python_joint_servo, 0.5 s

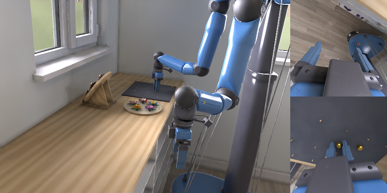R joints 40 3 96 0 -99 -58, 366 -455 26, 0 0 -100, 31 -95 0, 22. L joints 47 3 107 0 -111 -47, 329 487 92, 0 0 -100, 0 -100 0, 94. Torso joints 713. Base. Camera 478 1282 603, -2 -94 -35, -100 0 6
right.servo_j([0.697, 0.047, 1.681, 0.002, -1.729, -1.007])
right.gripper.move(0.022)
left.servo_j([0.828, 0.060, 1.875, 0.000, -1.935, -0.828])
left.gripper.move(0.094)
torso.move(0.713)
base.move(0.000, 0.000, 0.000)

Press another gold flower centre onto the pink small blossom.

right.servo_j([0.697, 0.048, 1.679, 0.002, -1.729, -1.007])
right.gripper.move(0.007)
